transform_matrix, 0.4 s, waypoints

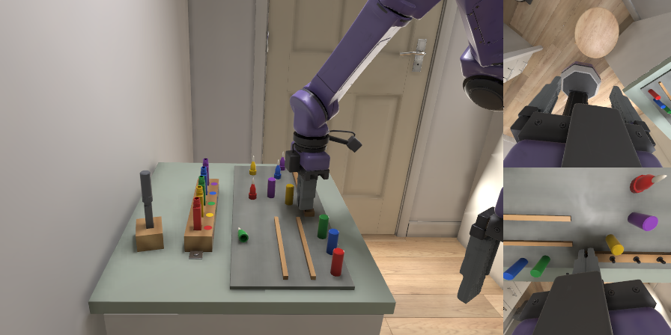R 325 -451 35, 0 0 -100, -37 -93 0, 5. L 475 -7 165, 0 0 -100, 0 -100 0, 94. Camera 834 57 421, -54 -74 -40, -82 58 3
right matrix: 0.930 -0.368 -0.002 0.325 -0.368 -0.930 0.000 -0.451 -0.002 0.001 -1.000 0.035; gripper: 0.005
left matrix: 1.000 0.000 0.000 0.475 0.000 -1.000 0.000 -0.007 0.000 0.000 -1.000 0.165; gripper: 0.094

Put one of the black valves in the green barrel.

right matrix: 0.927 -0.374 0.014 0.349 -0.374 -0.928 -0.004 -0.468 0.014 -0.001 -1.000 0.105; gripper: 0.000
left matrix: 1.000 0.011 0.000 0.475 0.011 -1.000 0.000 -0.007 0.000 0.000 -1.000 0.166
